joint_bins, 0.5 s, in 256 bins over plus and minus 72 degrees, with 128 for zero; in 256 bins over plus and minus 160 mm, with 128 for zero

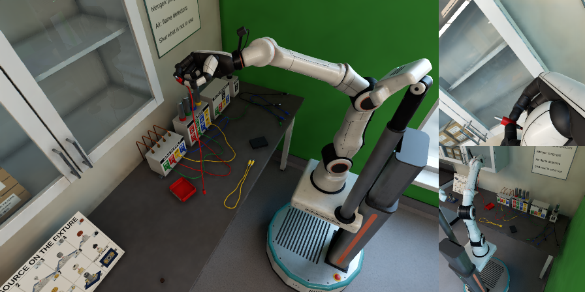R joints -25 -8 79 10 39 51, 582 366 1571, 25 93 -27, 97 -26 0, 0, tips 26 53 154, 26 80 156, 9 64 89, -14 61 79, -32 59 72. Torso joints 507. Base. Camera 70 903 2049, 39 -55 -73, -86 -51 -7

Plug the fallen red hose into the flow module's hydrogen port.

128 128 128 128 128 128 0 128 128 128 128 128 128 128 128 128 128 128 128 128 128 128 128 128 128 128
